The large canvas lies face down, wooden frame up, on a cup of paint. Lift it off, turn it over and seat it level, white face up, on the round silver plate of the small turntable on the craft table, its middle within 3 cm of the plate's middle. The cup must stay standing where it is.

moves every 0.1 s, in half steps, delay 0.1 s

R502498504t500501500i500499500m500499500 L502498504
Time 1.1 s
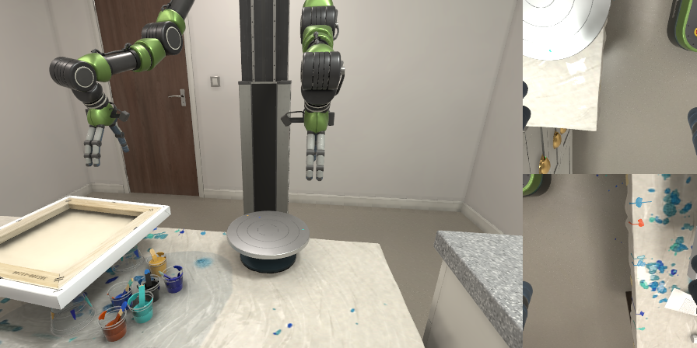C519 R386554446500600499485499401126t500425646i512574647m488574647e417470505 L533554416500600500515500599126t500575645i512426647m488426647e542466479

R498496501499496503500t500509500i500491500m500491500 L511498504500498500500
R493494499496490506500t500512500i500488500m500488500 L525498501500494500500
R487488495495478512500t500511499i500489499m500489499 L547498499500490500500
R479484493493468517500t500510499i500490499m500490499 L567498496500486500500
R474480488490460521500t500511500i500489500m500489500 L585496496500482500500
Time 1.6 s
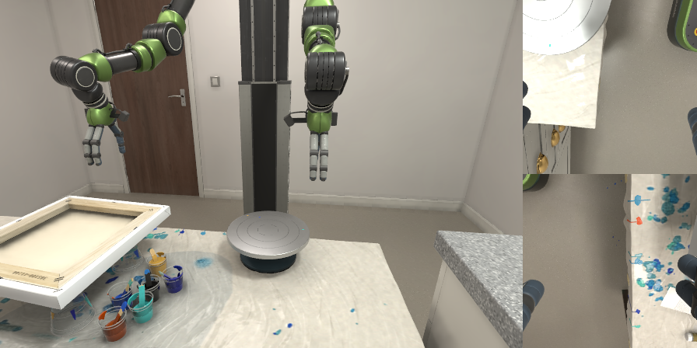C519 R385554446496600498491497400105t500438646i512560647m488560647e419472506 L536555416500600500512500599126t500575645i512426647m488426647e545466478

R472478489490456525500t500512500i500488500m500488500 L594496496500480500500
R472476489490454525500t500512500i500488500m500488500 L598498500500478500500
R471474492491454527500t500506500i500496500m500496500 L597498503500478500500
R471472492491454527500t500509500i500494500m500494500 L597498506500478500500
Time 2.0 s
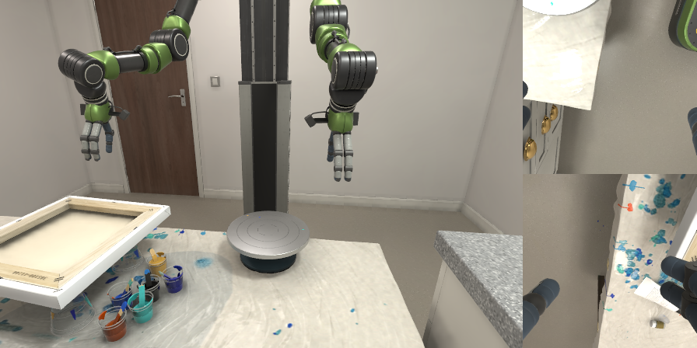C519 R380550443486599490515493401077t500452645i512546646m488546646e423477511 L550554415500600500502500600126t500575645i512426647m488426647e552465477

R471470492491454527500t500504500 L596498508500480500500
R472468494491454527500t500508500i500493500m500493500 L597498510500480500500
R472466494491454527500t500518498i500485499m500485499 L596498513500480500500
R475466495491454527500t500505500i500496500m500496500 L597496515500478500500
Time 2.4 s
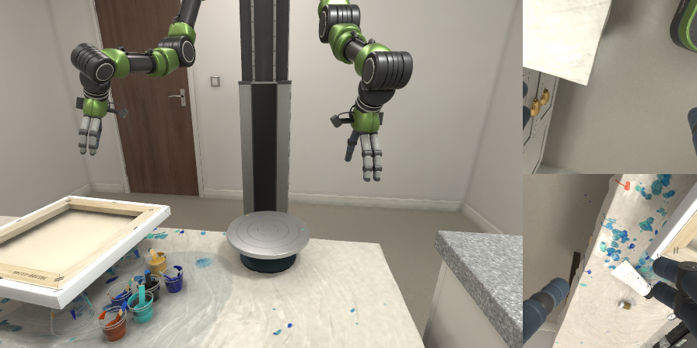C519 R375546441476595481540492409063t500460645i512540647m488540647e427481518 L565555415499600501491499600126t500575645i512426647m488426647e560465477

R476464496493454526500t500494500i500503500m500503500 L596496517500478500500
R477464498493454526500 L595496520500478500500
R477462498493454526500 L595498524502478499500
R478462500491454527500 L594498527502478499500
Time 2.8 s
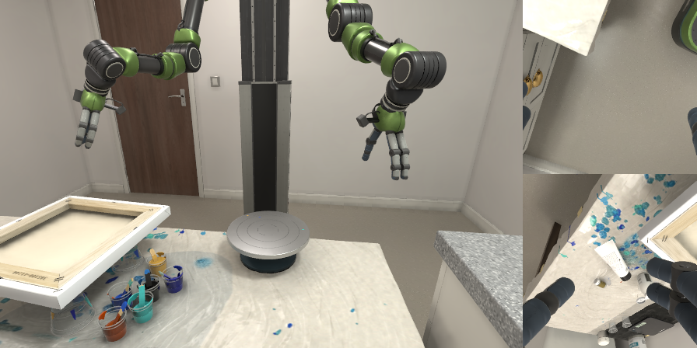C519 R372541440469590470562495421064t500459645i512540646m488540646e430486525 L580555418499600501479499598126t500575645i512426647m488426647e568464478

R479460499491454527500 L593498530502478499500
R480460501493454526500 L592498533500480500500
R482458500493454526500 L591496535499480498500
R485458501493454526500 L589496536499480498500
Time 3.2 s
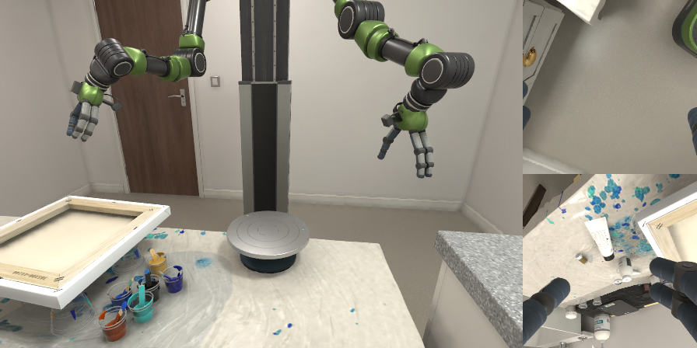C519 R369535439466585460577501437066t500458645i512540646m488540646e432488532 L592555421499600502469498595126t500575645i512426647m488426647e574463478

R487458500494454528500 L587496540500478500500
R487458502492454529500 L586498542500478500500
R489458501492454529500 L585498545500478500500
R492458502491454527500 L586498547502478499500
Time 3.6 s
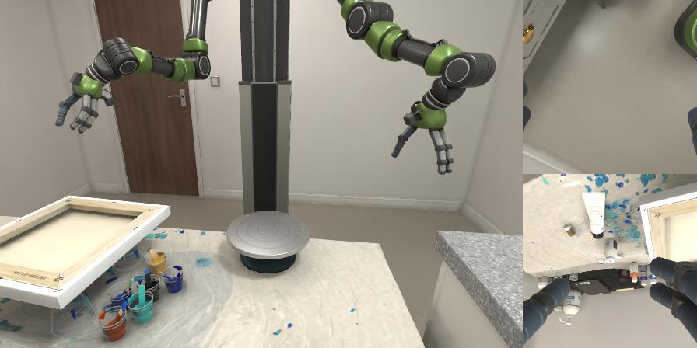C519 R367529439466579449590511457066t500458645i512540646m488540646e434491540 L606555426499600501459498591126t500575645i512426647m488426647e581463481

R494458501494454528500 L585496549502480499500
R496458502494454528500 L581496551502480499500
R498460501492456529500 L580496554500480500500
R502460499492456529500 L578498557500478500500
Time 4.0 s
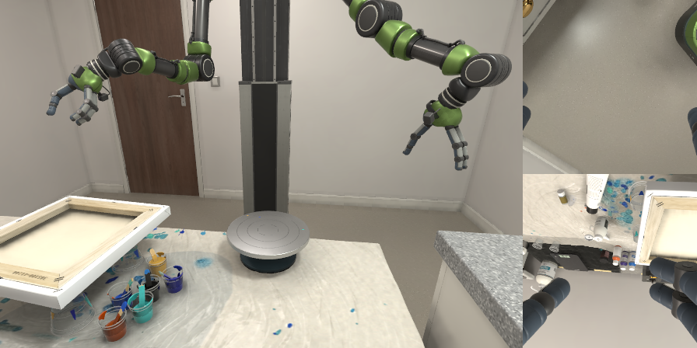C519 R366522438470572437595525482066t500458645i512540646m488540646e437493549 L621555434499600502448498585126t500575645i512426647m488426647e591461485

R503462501490456529500 L579498559500478500500
R508464498491458531500 L568498556500480500500
R511466499489458532500 L557498548500484500500
R514468497490460534500 L537496535
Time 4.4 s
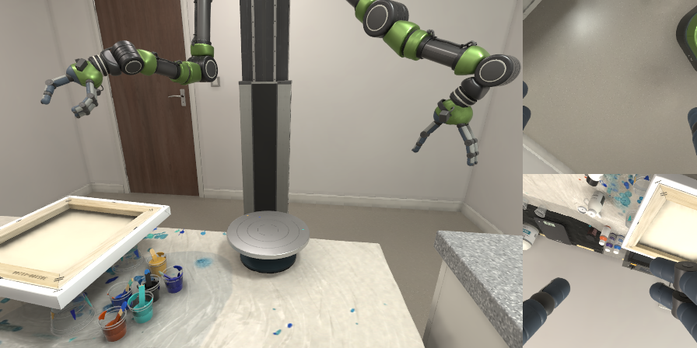C519 R367516437474564428592539503066t500458645i512540646m488540646e439493554 L633555442498600502439498579126t500575645i512426647m488426647e597460489

R516470496488460535500 L521496521499494498500
R520472495488462535500
R526474494486462536500
R530476492485464537500
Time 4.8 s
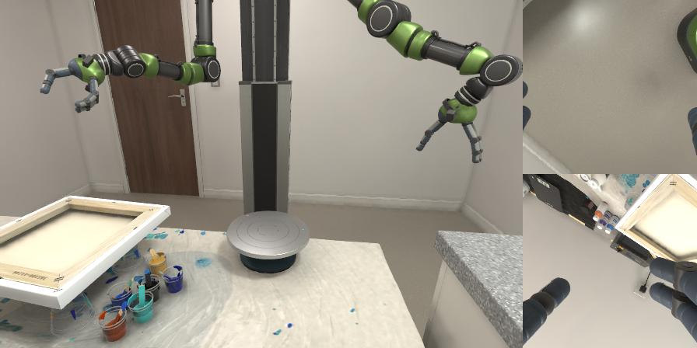C519 R370511436480556420581556518066t500458645i512540646m488540646e441494558 L637555445498600501436498577126t500575645i512426647m488426647e598461491

R536478491484466539500
R540482491482468540500
R544482489480472541500
R549486487478474542500
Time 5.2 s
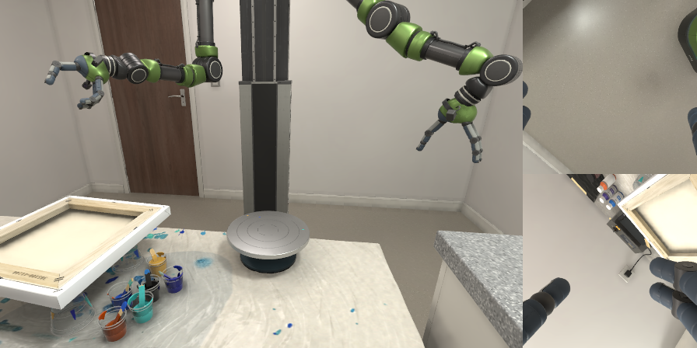C519 R376508434484545412563573526066t500458645i512540646m488540646e443494561 L637555445499600501436498577126t500575645i512426647m488426647e598461491

R553488485477478543500
R557490485477480543500
R563492482475482544500
R567494482474482542500
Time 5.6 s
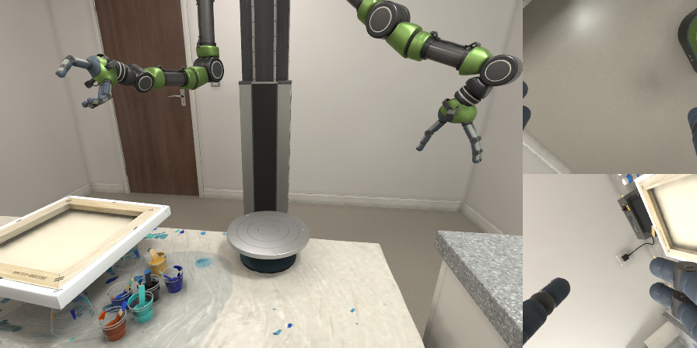C519 R383506432486533407545586524066t500458645i512541646m488540646e443494562 L637555445499600501436498577126t500575645i512426647m488426647e598461491

R573496480472484543500
R576496478472486543500
R579498479470490544500
R573498481473492540500
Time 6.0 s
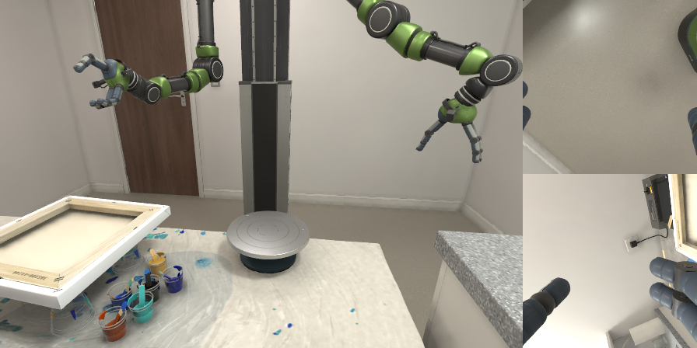C519 R396505428489515402519597513066t500458645i512541646m488541646e442494560 L637555445499600501436498577126t500575645i512426647m488426647e598461491

R564498484476494532500
R545498491482496522500
hold
hold
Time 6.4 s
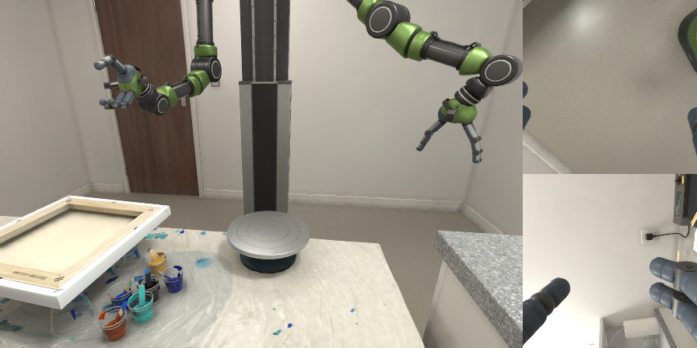C519 R405504425490502401503600502066t500458645i512541646m488541646e441494558 L637555445499600501436498577126t500575645i512426647m488426647e598461491

R503498501
hold
hold
hold
hold
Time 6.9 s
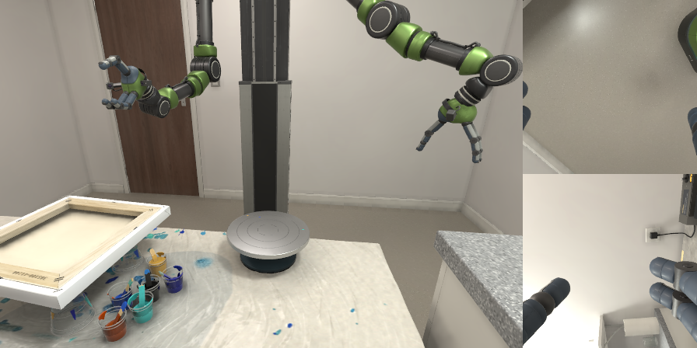C519 R406504425490500400500600500066t500458645i512541646m488541646e441494557 L637555445499600501436498577126t500575645i512426647m488426647e598461491

hold
R496498504
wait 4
R497502504 L497500504
R497508504e499508498 L497504504e504498494
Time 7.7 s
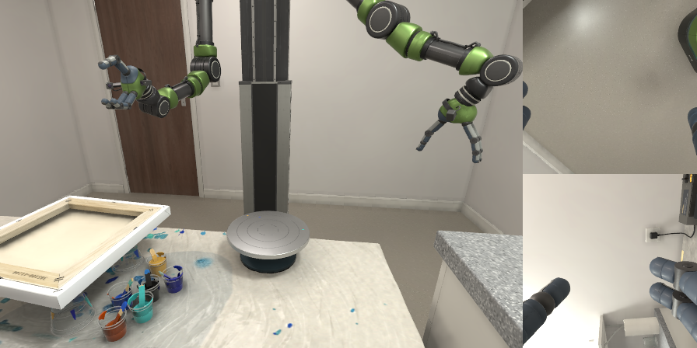C519 R406504425490500400500600500066t500458645i512541646m488541646e441494557 L637555445499600501436498577126t500575645i512426647m488426647e598461491

R497516504e499516498 L497514504e504508494
R499526503e499528498 L497524504e504522494
R499536503e499540498 L497536504e502536495
R499548503e499548498 L498546501500500500500e505538493
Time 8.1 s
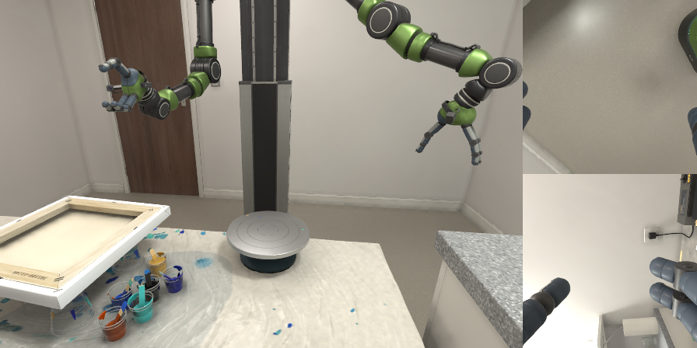C519 R406506425490500400500600500066t500458645i512541646m488541646e441495557 L637557445498600501436498577126t500575645i512426647m488426647e599462490

R499558503e498554496 L498556501e509536487
R498566501e497558495 L498562501e514528479
R498566501e497558495 L497564504e512532483
R498562501e498558496 L497560504e508540489
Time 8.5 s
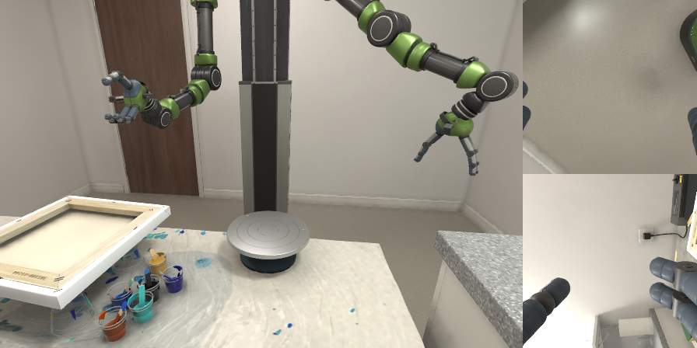C519 R406515425490500400500600500066t500458645i512541646m488541646e441503557 L637565445498600501436498577126t500575645i512426647m488426647e600468489

R497558504e499558498 L497556504e504550494
R497556504e499558498 L497554504e503552496
R497554504e500558500 L497552504e500558500
R497556504e499558498 L497554504e501554497
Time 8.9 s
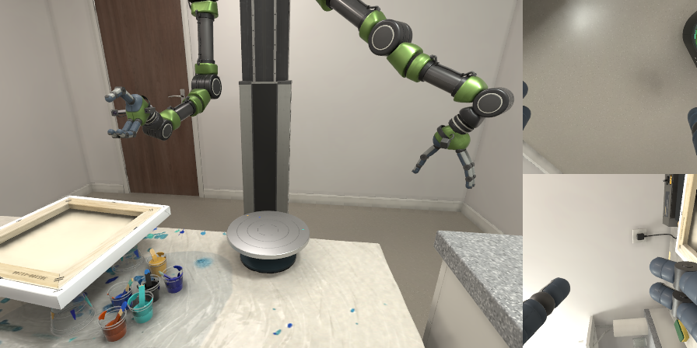C519 R406524425490500400500600500066t500458645i512541646m488541646e441512556 L637575445498600502436498577126t500575645i512426647m488426647e601475488

R499556503e499558498 L497552504e499558498
R499554503e499558498 L497552504e499558498
R499556503e499558498 L499554503e504550494
R499556503e499558498 L497554504e501554497
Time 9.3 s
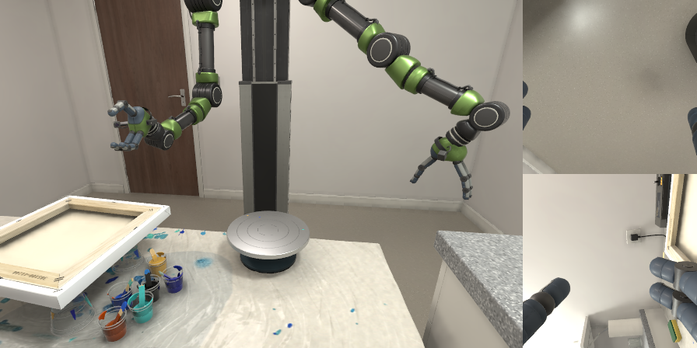C519 R406534425490500400500600500066t500458645i512541646m488541646e441523556 L637584445498600502436498577126t500575645i512426647m488426647e601486488

R499556503e499558498 L497554504e501552497
R498556501e499556498 L497552504e499556498
R496554502e499556498 L497552504e499556498
R496554502e499556498 L497552504e499556498
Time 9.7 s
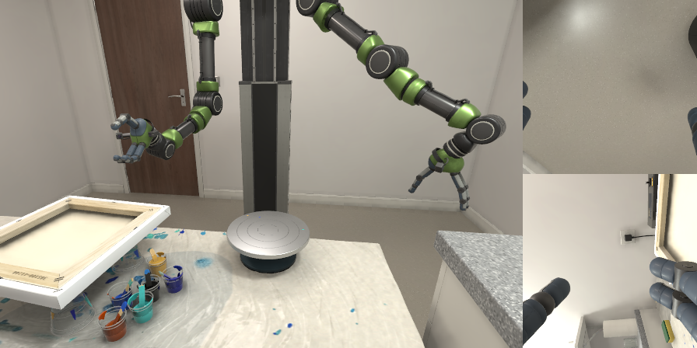C519 R406541425490500400500600500066t500458645i512541646m488541646e441529556 L637592445498600502436498577126t500575645i512426647m488426647e601492488

R497552504e499556498 L497552504e499556498
R499552503e499556498 L499550503e499556498
R499556503e499556498 L499552503e502550495
R499554503e499556498 L499552503e499556498
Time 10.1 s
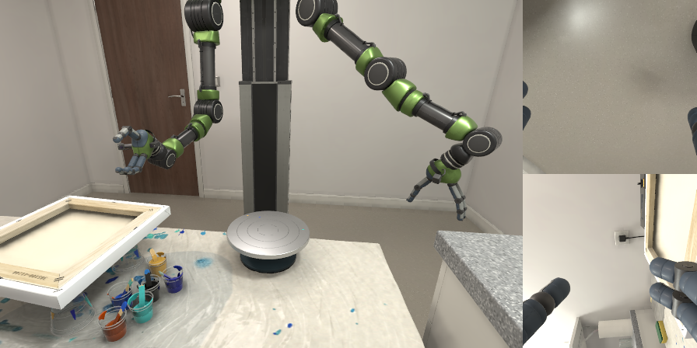C519 R406551425490500400500600500066t500458645i512541646m488541646e441540556 L637602445498600502436498577126t500575645i512426647m488426647e601503488

R499556503e499558498 L496554502e501552497
R498556501e499558498 L496554502e501554497
R498556501e499558498 L496554502e499556498
R498558501e499558498 L499554503e501554497
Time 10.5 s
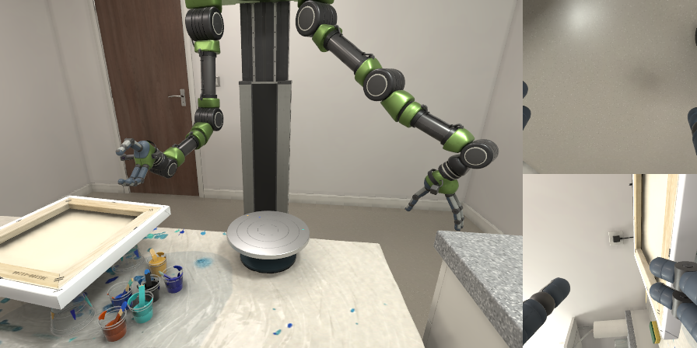C519 R406560425490500400500600500066t500458645i512541646m488541646e441548556 L636610445498600502436498577126t500575645i512426647m488426647e601511488

R499556503e499558498 L499554503e501556497
R499556503e499558498 L497554504e500558500
R499554503e500558500 L497552504e498558501
R497554504e499556498 L497552504e498558501
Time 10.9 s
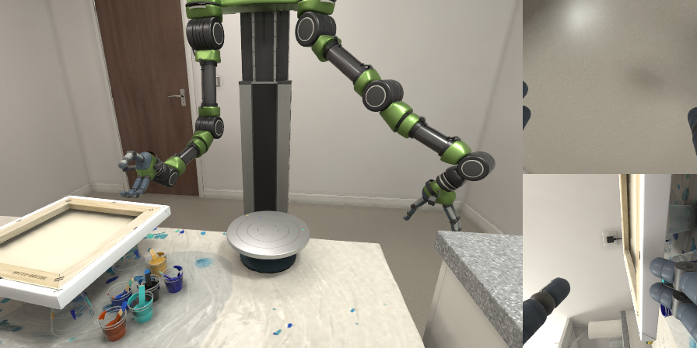C519 R406568425490500400500600500066t500458645i512541646m488541646e441557556 L637619445498600502436498577126t500575645i512426647m488426647e601520488

R497552504e499556498 L497550504e498558501
R496548502e500556500 L497546504e494568505
R498540501e501556502 L499538503e487580515
R498530501e501544502 L499528503e488566512
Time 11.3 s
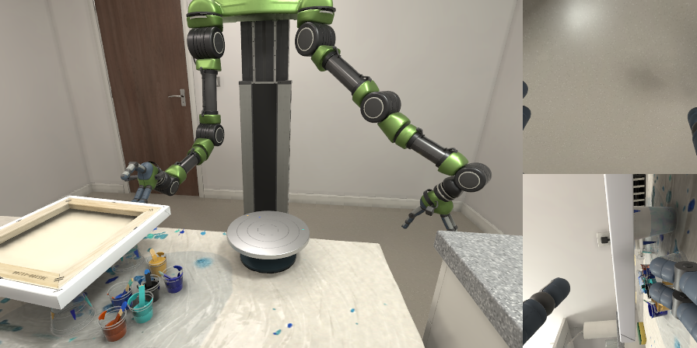C519 R406575425490500400500600500066t500458645i512541646m488541646e441563556 L636626445498600502436498577126t500575645i512426647m488426647e600527488

R499518503e501528502 Le493542508
hold
hold
hold
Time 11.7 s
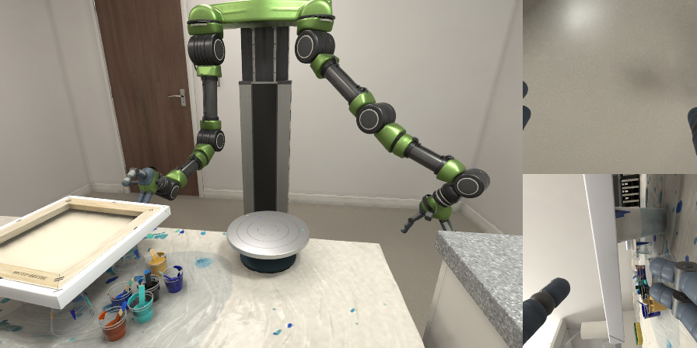C519 R406579425490500400500600500066t500458645i512541646m488541646e441569557 L637630445498600501436498577126t500575645i512426647m488426647e599536490

R496500484501500502500t500502500i500498500m500498500
R494498465t500510500i500490500m500490500
R491496442t500504500i500497500m500497500
R489494428t500513498i500490499m500490499
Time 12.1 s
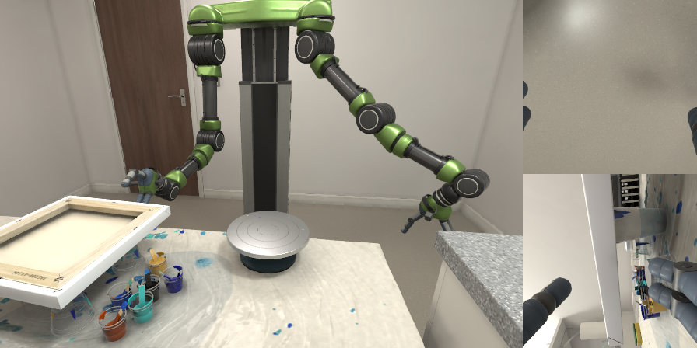C519 R406579423490500400500600500056t500463645i512536646m488536646e440569553 L637630446498600501436498577126t500575645i512426647m488426647e599536490

R489494423t500505500i500495500m500495500
R489496428t500501500i500499500m500499500
R490498440t500509499i500492499m500492499
R493498454t500500501i500500501m500500501
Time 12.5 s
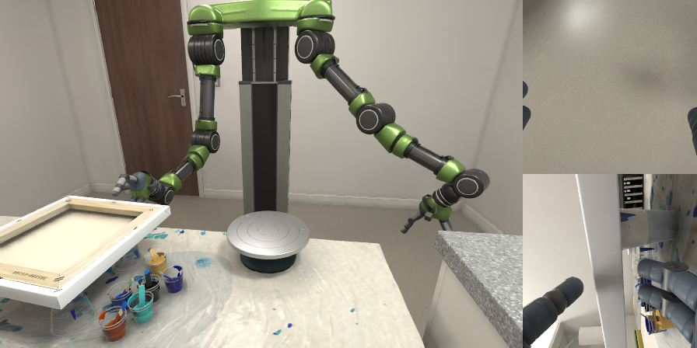C519 R404579411490500400500600500046t500469645i512531646m488531646e436567542 L637630445498600501436498577126t500575645i512426647m488426647e599536490

R497498470t500507499i500495499m500495499
Rt500496501i500502501m500502501
hold
Rt500503501i500497501m500497501
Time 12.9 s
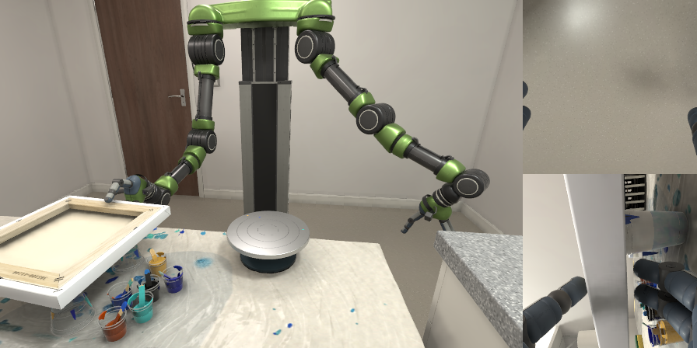C519 R404579406490500400499600500039t500472645i512528646m488528646e435566538 L637630445498600501436498577126t500575645i512426647m488426647e599536491

Rt500505500i500495500m500495500
Rt500505500i500494500m500494500
Rt500505500i500494500m500494500
Rt500505500i500494500m500494500
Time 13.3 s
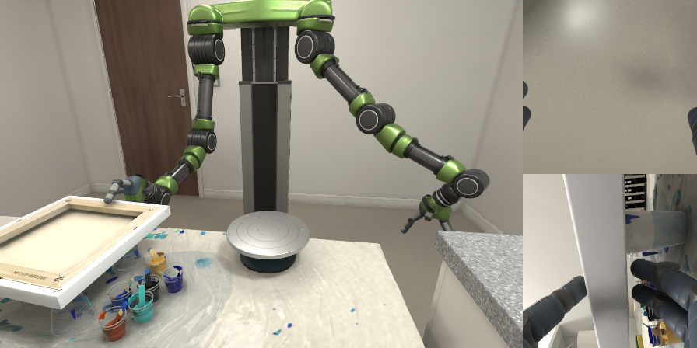C519 R404579406490500400499600500031t500476645i512524647m488524647e435566538 L637630446498600501436498577126t500575645i512426647m488426647e599536491

Rt500505500i500494500m500494500
Rt500502500i500494500m500494500
Rt500499500i500497500m500494500
Rt500511496i500492497m500492497
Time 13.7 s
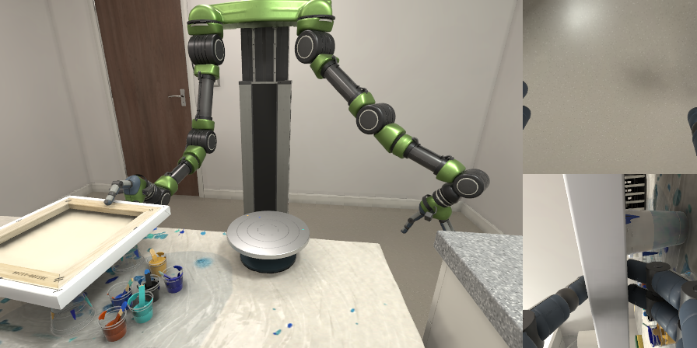C519 R404579406490500400499600500022t500479646i512518647m488517647e435566538 L637630445498600501436498577126t500575645i512426647m488426647e599536491

Rt500522491i500485494m500486494
Rt500529486i500480491m500480491
R497498504496500500500i500480491m500480491
R497500504491500500500i500479491m500479491
R497500504483500502500
R498498501479500502500
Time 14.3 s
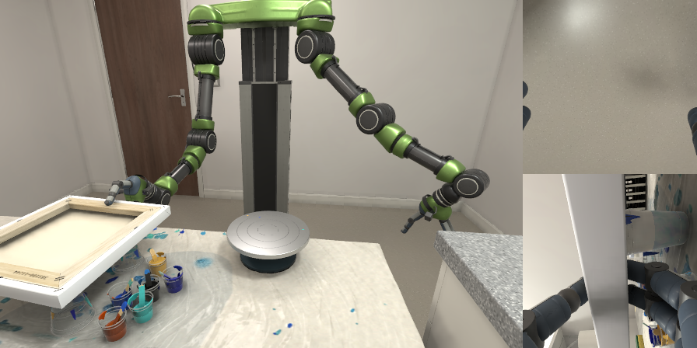C519 R404579406490498400500600498019t500481645i512517646m488517647e435565537 L637630446498600501436498577126t500575645i512426647m488426647e599536491

R498490501475500503500
R498480501472500503500
R498462501477500503500
R499450503481500503500
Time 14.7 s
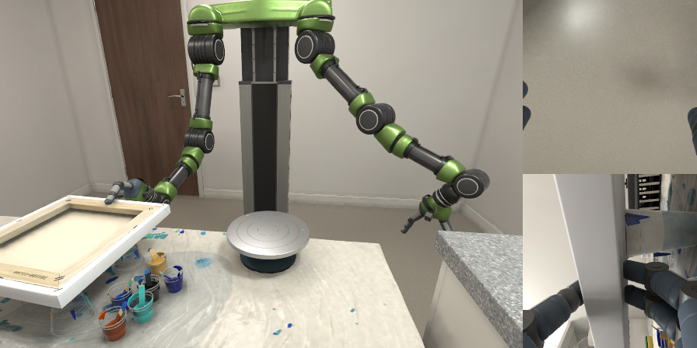C519 R403578406490486401498599486019t500480645i512516646m488516646e433564532 L637630445498600501436498577126t500575645i512426647m488426647e599536491

R499444503i500482493m500482493
R500452504
R499466503494500501500
hold
